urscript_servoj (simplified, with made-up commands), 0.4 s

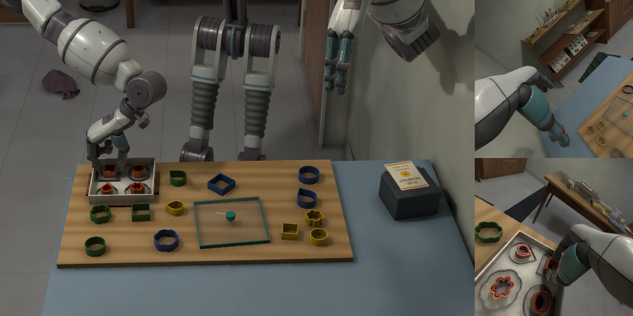R joints 89 33 -109 104 -126 99 -27, 607 -159 831, -1 1 -100, 27 -96 -2, 15, tips 21 32 153, 23 81 155, 9 55 81. L joints 66 48 -12 101 51 -103 17, 714 441 1279, 0 0 -100, -100 0 0, 119, tips 21 13 152, 30 -130 154, 6 -130 154. Torso joints 540. Base. Camera 2160 613 2077, -79 -21 -58, -27 96 1
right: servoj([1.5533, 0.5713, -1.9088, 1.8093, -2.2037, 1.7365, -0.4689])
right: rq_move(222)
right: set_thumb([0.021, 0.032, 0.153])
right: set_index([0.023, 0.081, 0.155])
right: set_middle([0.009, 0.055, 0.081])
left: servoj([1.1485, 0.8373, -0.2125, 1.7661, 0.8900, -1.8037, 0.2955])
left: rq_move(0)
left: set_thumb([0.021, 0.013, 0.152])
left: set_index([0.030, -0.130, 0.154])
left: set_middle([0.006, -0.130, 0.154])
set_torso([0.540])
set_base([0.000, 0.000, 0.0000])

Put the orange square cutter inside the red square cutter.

right: rq_move(208)
right: set_thumb([0.021, 0.027, 0.154])
right: set_index([0.022, 0.086, 0.155])
right: set_middle([0.009, 0.054, 0.081])
set_base([0.000, 0.000, -0.0002])
